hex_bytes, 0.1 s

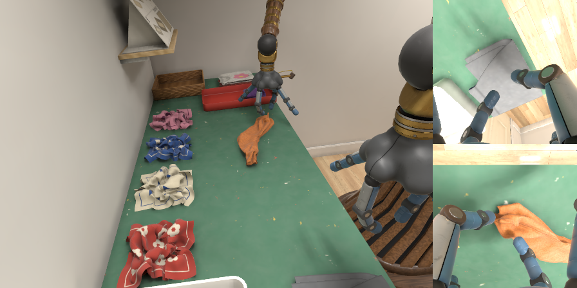R 170 574 1194, -3 100 -3, -65 -4 -76, 50, tips 0 -35 179, 143 0 160, 0 35 179, -146 0 157. L 261 406 357, 0 100 0, 95 0 31, 35, tips 0 27 179, 146 0 157, 0 -27 179, -146 0 158. Base. Camera 644, -5 52 85, 99 10 0

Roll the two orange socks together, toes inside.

800800800800800800BED800800800800800800800800800800800800800800800800800800D24800800800800800800800800800800800800800800800
